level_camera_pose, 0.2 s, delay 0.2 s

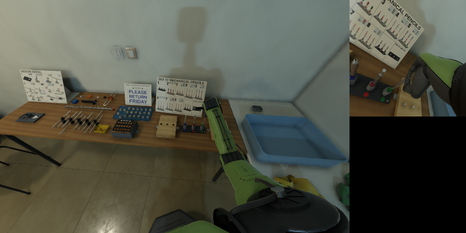R 216 570 580, 10 99 7, 26 -9 96, 0, tips 18 36 106, 19 53 108, 7 44 66, -10 42 58. Base. Head -17 45. Camera 737, 0 71 70, 100 0 0
R554642395510599507526491596000t500500500i500500500m500500500r500500500 B500500500 E500500

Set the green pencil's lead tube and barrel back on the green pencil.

R554646395510599506525491596000t500504498i500496498
